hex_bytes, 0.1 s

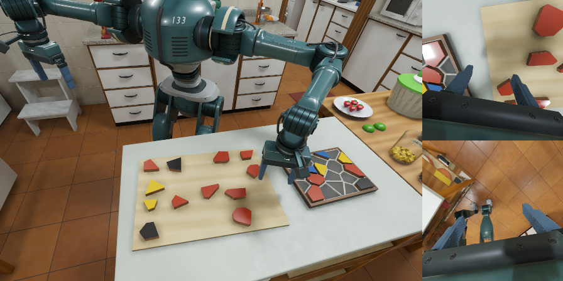R -495 359 636, 0 100 0, -93 0 37, 110. L 210 491 365, 0 100 0, -99 0 17, 74. Base. Camera 1441, 3 69 72, 100 -5 0

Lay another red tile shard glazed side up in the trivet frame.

8008008008008008000008709388187F77F47A0545800800800
